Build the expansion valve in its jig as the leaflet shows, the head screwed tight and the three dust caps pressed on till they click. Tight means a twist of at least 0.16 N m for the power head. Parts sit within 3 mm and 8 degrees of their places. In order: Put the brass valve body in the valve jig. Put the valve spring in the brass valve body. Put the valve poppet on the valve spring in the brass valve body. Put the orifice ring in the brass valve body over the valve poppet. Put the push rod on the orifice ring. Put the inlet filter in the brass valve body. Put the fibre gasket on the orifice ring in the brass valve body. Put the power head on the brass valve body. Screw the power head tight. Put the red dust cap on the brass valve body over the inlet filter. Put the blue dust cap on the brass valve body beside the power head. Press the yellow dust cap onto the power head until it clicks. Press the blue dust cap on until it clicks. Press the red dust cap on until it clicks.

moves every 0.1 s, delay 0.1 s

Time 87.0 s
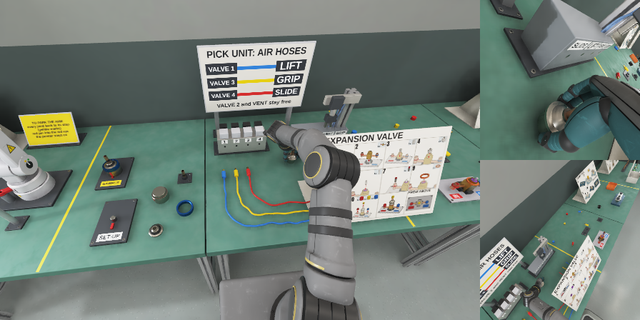C546 R557660407500600500588500547033t513515604i518561605m503561605e549581322

Rt500503500i500499500m500499500
Rt501511498i500495499m500499499
Rt501516497i500491498m500497498
Rt500511498i500493499m500497499
Rt500510498i499492498m500496499
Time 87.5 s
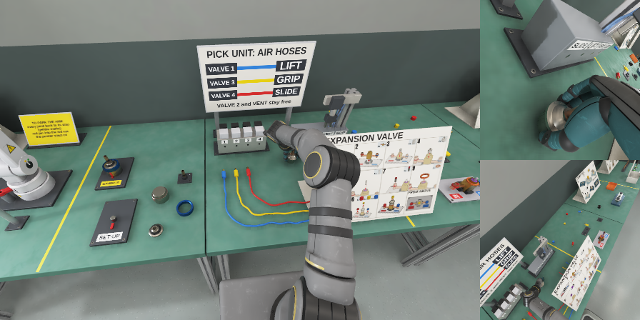C546 R557660407500600500588500547030t513517604i518560605m503560605e549581322

hold
hold
R500493500i500493499
R500486499
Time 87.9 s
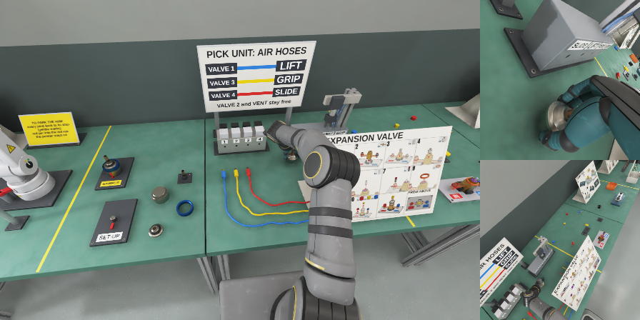C546 R557660407500600500588500547030t513517604i518560605m503560605e549581322

R497478499500496500500e504489492
R493470499500491500500e505484488
R488460498500484500500t501512498i499491498m501495499e506477483
R484450498500479500500t501513498i499490498e506471478
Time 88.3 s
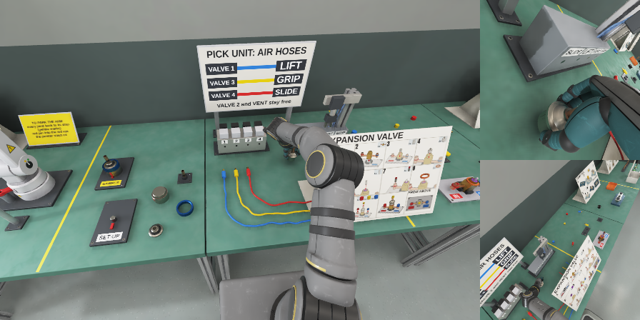C546 R556654407500600500586500551030t513517604i518560605m503560605e550577319

R481443497500475500500t501515497m500494498e506469475
R479440497500473500500
R479439497500472500500
R478438498500472500500
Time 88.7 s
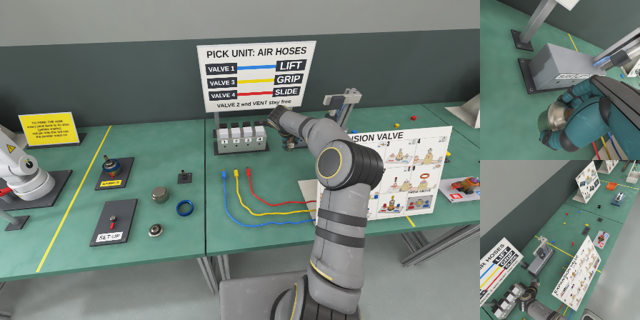C546 R550637406500600500570500571030t513517604i518560605m503560605e552568311

R479438498500473500500
R478438498500473500500
R479439497500473500500
R479441497500473500500
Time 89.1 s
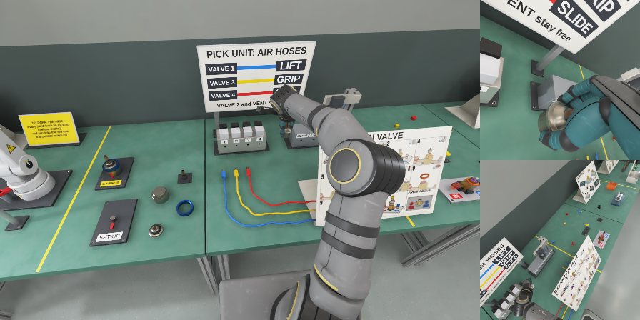C546 R543618406500600500547500589030t513517604i518560605m503560605e553562305

R483450498500477500500e506497493
R486461499500482500500
R492476499
hold
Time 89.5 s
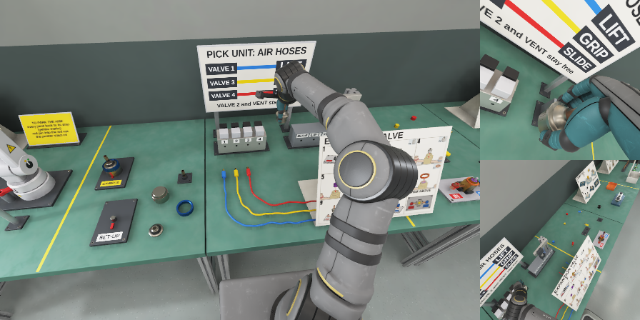C546 R538604405500600500524500597030t513517604i518560605m503560605e554561303

hold
R500497500500499500500
hold
hold
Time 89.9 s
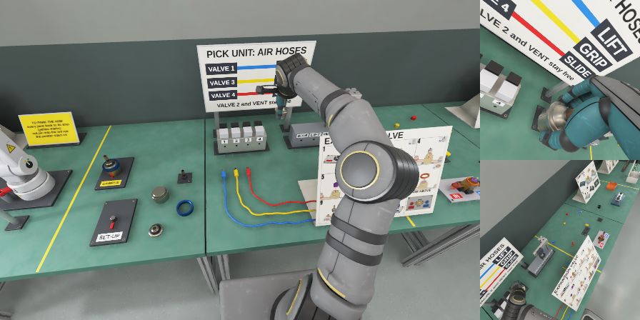C546 R537602405500600500522500598030t513517604i518560605m503560605e555561303

hold
hold
B499496500
B498489500
B497481500
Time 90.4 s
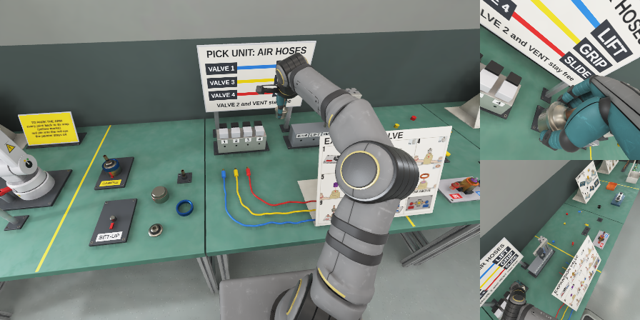C546 R537601405501600500521500598030t513517604i518560605m503560605e555561303

B496473500
B494465500
B493458500
B492451500
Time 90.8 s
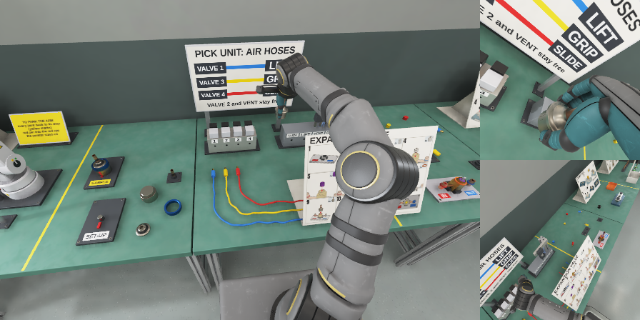C546 R537602405501600500521500598030t513517604i518560605m503560605e553561303

B491445500
B490440500
B490436500
B489432500
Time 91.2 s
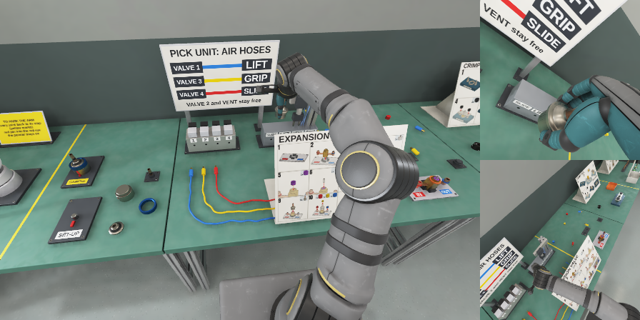C546 R537601405500600500521500598030t513517604i518560605m503560605e555561303

B488428499
B488426499
B488425500
B488426500
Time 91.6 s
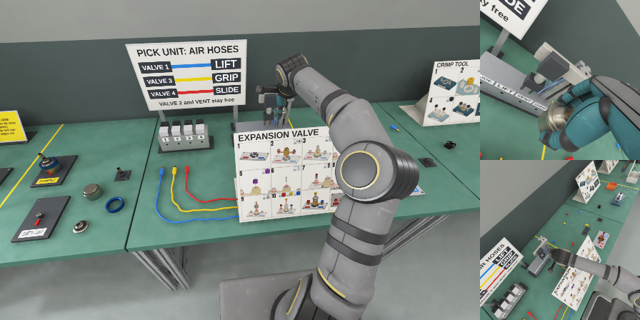C546 R537602405500600500521500598030t513517604i518560605m503560605e555561303

B488427500
B488428500
B489430500
B489434500
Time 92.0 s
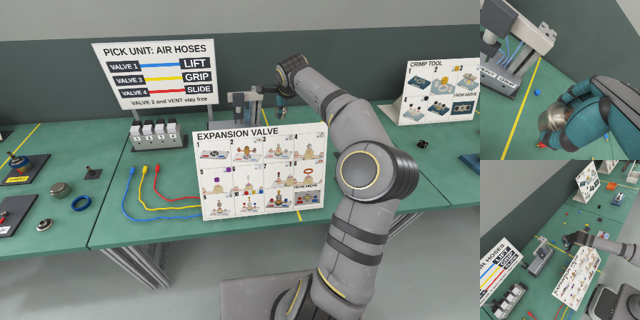C546 R537601405500600500521500598030t513517604i518560605m503560605e554561303

B490439500
B491444500
B492450500
B493456500
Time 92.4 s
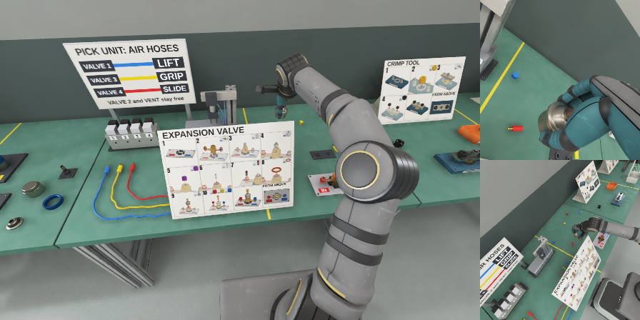C546 R537602405500600500521500598030t513517604i518560605m503560605e554561303

B494463500
B495471500
B496479500
B498487500
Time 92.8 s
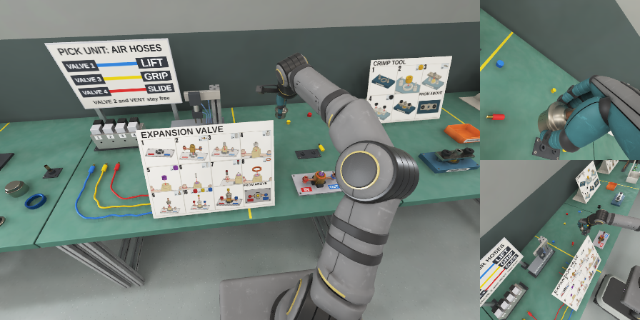C546 R537602405500600500521500598030t513517604i518560605m503560605e554561303

hold
hold
hold
hold
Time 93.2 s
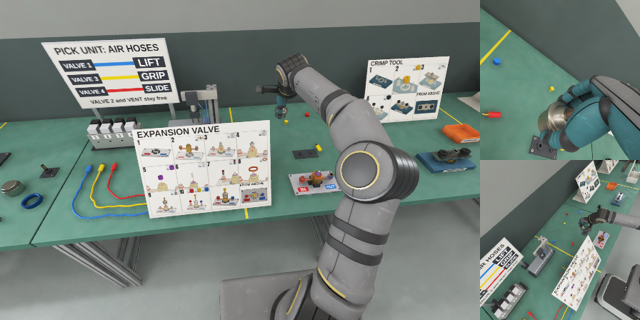C546 R537601405500600500521500598030t513517604i518560605m503560605e555561303

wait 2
R501499499
R508502494500497500500
R516505488500493500500
R528510479500487500500
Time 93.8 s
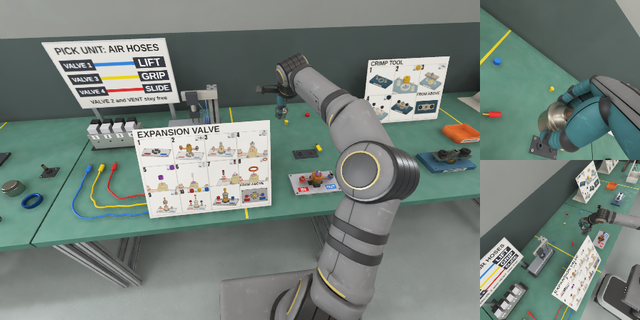C546 R538602404500600500520500598030t513517604i518560605m503560605e556560301

R536514472500482500500
R542518467500478500500t500515497i500489497
R544521465500476500500
R544523465499475501500e542507467
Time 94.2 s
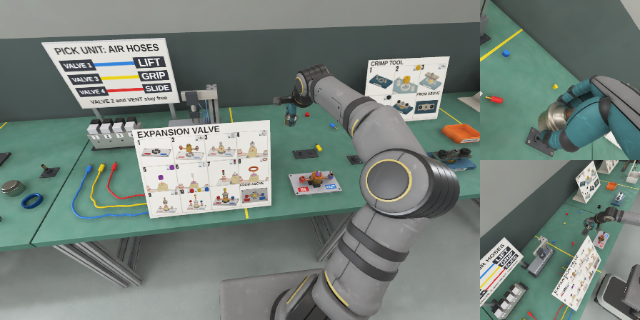C546 R549607396501600500501500600029t512517604i518559605m503560605e564558291

R544526466499475501500
R542529467499474501500
R541532468500474500500
R537537471500474500500
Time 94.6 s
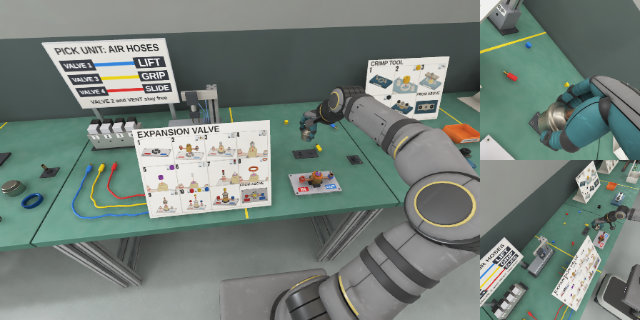C546 R562615386500600500475500597029t512517604i518559605m503560605e578563283

R533542473500475500500
R527547478500475501500
R521549483500476501500t503515497m501494498
R514545489500481500500
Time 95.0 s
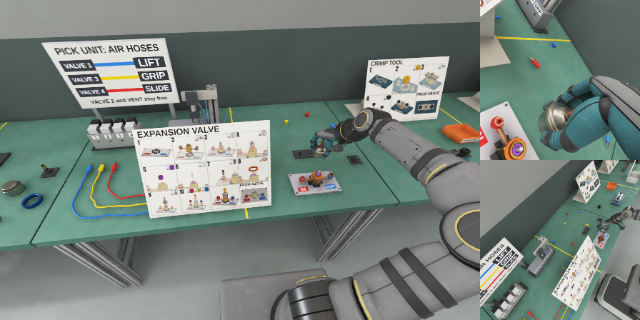C546 R572628378500600500450500587029t512517604i518559605m503560605e590574279

R508537494499488500500
R503523497
hold
R500504500
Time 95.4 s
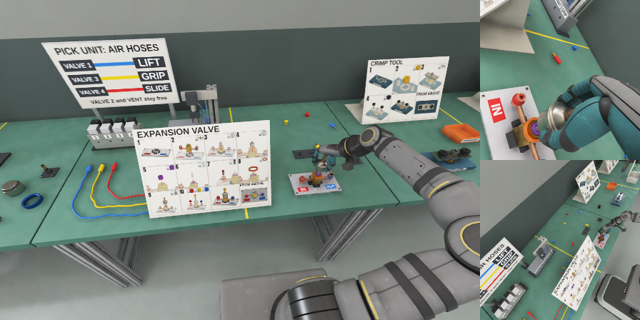C546 R575639376500600500439500579029t513517604i518559605m504560605e594580280

hold
hold
hold
R499501501501500500500
R499502502
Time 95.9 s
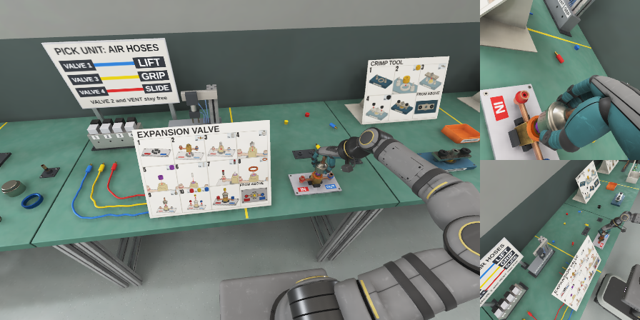C546 R575640376500600499439500579029t513517604i518559605m504560605e594580280

R499502502
R499503502
R500508501
R500514501e504508502
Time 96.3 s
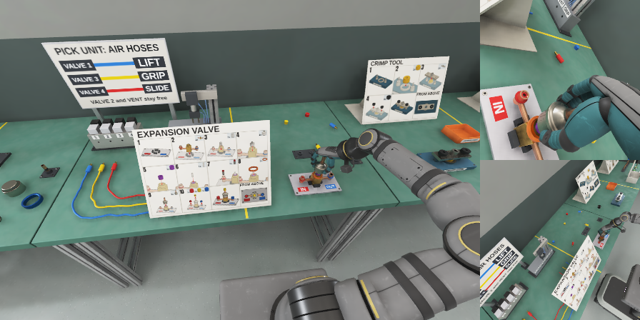C546 R574641376500600500439500579029t513517604i518559605m504560605e594580280

R500514500
R499511500
R500506500
hold
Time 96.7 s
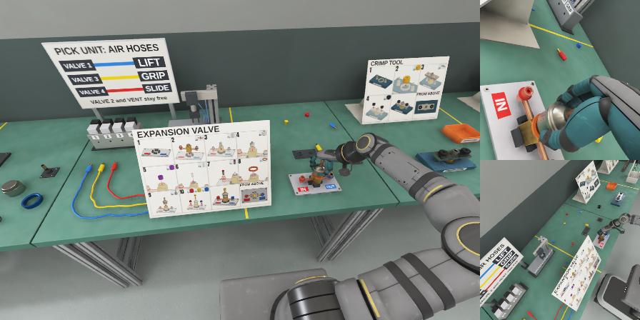C546 R574645376500600500439500579029t513517604i518559605m504559605e595583281

hold
hold
R500502501500523499500t501516497
R499502502499544499500
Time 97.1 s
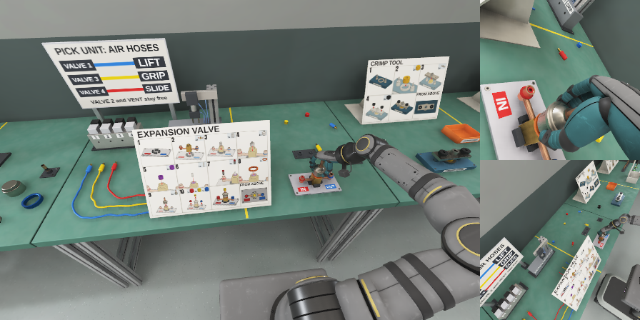C546 R574645376500600501439499579029t513517604i518559605m504559605e595582281

R499503501499559499500
R500505501500563500500
R502504501501561500500t503517496
R503500501502558500500e409457526
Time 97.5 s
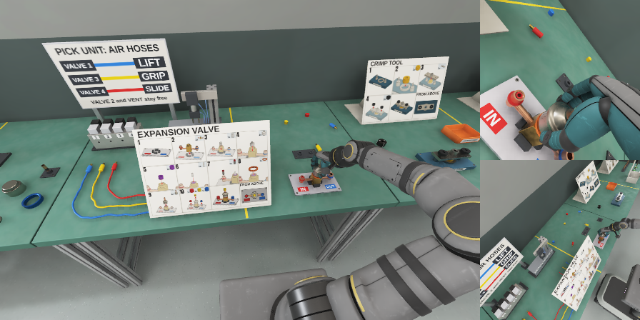C546 R574647377500600498491502600028t512517604i518557604m504559604e574560285

R504496501502556500500
R504495501502559500500
R504495502502565499500e457498523
R504495502502572498500e472507528
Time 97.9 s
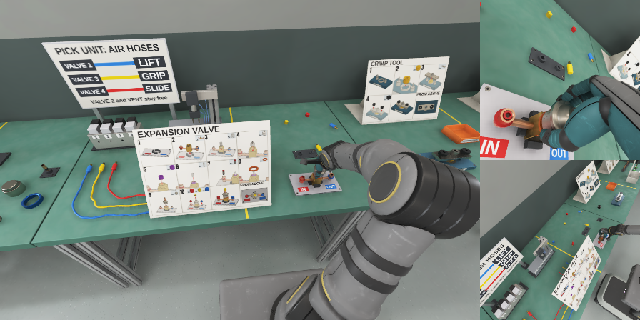C546 R574647377499600498542502591028t514519604i518558605m504560604e556554290

R504496501502576497500e484515534
R504496500502578497500
R503497499501578498500
R502497499500578498500
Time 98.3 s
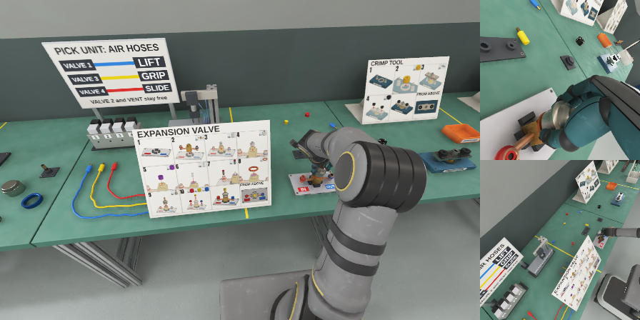C546 R576647377499600500596501527028t514518604i518558605m504560605e549559302

R501497498500578499500
R499498498499565499500
R499498499499543499500
R499498499
